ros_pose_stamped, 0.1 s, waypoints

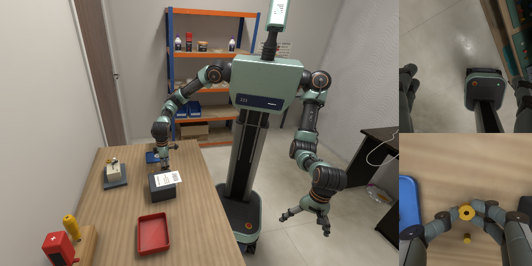R 371 -422 25, 0 0 -100, 77 64 0, 14, tips 0 -17 145, 12 15 146, -12 14 146. L 552 229 84, 0 0 -100, 0 -100 0, 126, tips 0 75 145, 12 -74 147, -12 -74 147. Base. Camera 1087 -51 724, -83 -21 -52, -28 96 5
right_pose: {position: {x: 0.3713, y: -0.4220, z: 0.0250}, orientation: {x: -0.423, y: -0.906, z: 0.000, w: 0.001}}
right_gripper: {position: 0.0144}
right_thumb: {thumb_x: 0.0000, thumb_y: -0.0168, thumb_z: 0.1450}
right_index: {index_x: 0.0115, index_y: 0.0152, index_z: 0.1463}
right_middle: {middle_x: -0.0115, middle_y: 0.0142, middle_z: 0.1465}
left_pose: {position: {x: 0.5516, y: 0.2294, z: 0.0844}, orientation: {x: -1.000, y: 0.000, z: 0.001, w: 0.001}}
left_gripper: {position: 0.1261}
left_thumb: {thumb_x: 0.0000, thumb_y: 0.0752, thumb_z: 0.1454}
left_index: {index_x: 0.0115, index_y: -0.0741, index_z: 0.1465}
left_middle: {middle_x: -0.0115, middle_y: -0.0741, middle_z: 0.1465}
base: {forward: 0.0000, left: 0.0000, turn_left: 0.000}

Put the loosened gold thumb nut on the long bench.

right_pose: {position: {x: 0.3718, y: -0.4222, z: 0.0194}, orientation: {x: -0.424, y: -0.906, z: -0.001, w: 0.002}}
right_gripper: {position: 0.0000}
right_thumb: {thumb_x: 0.0000, thumb_y: -0.0081, thumb_z: 0.1420}
right_index: {index_x: 0.0115, index_y: 0.0072, index_z: 0.1436}
right_middle: {middle_x: -0.0115, middle_y: 0.0079, middle_z: 0.1442}
left_pose: {position: {x: 0.5516, y: 0.2299, z: 0.0842}, orientation: {x: -1.000, y: 0.000, z: 0.001, w: 0.000}}
base: {forward: 0.0002, left: -0.0001, turn_left: 0.001}
